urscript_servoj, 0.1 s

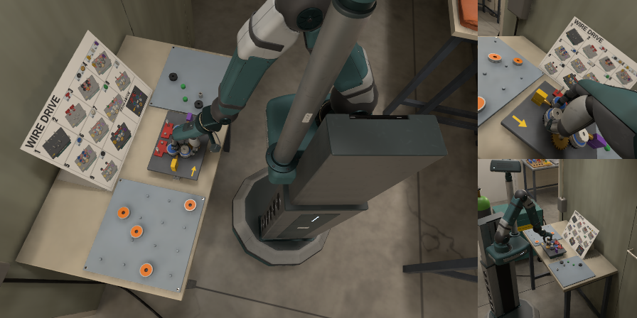R joints -91 29 136 -23 15, 28 447 956, -15 3 -99, 18 98 0, 14, tips 17 29 124, 16 72 126, 6 44 74. Torso joints 728. Base. Camera -374 331 1827, 39 -5 -92, -2 -100 5
servoj([-1.5893, 0.5006, 2.3724, -0.3958, 0.2569])
rq_move(218)
set_thumb([0.017, 0.029, 0.124])
set_index([0.016, 0.072, 0.126])
set_middle([0.006, 0.044, 0.074])
set_torso([0.728])
set_base([0.000, 0.000, 0.0000])

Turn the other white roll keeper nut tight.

servoj([-1.5534, 0.4889, 2.4006, -0.4128, 0.2553])
rq_move(217)
set_thumb([0.016, 0.026, 0.125])
set_index([0.015, 0.068, 0.126])
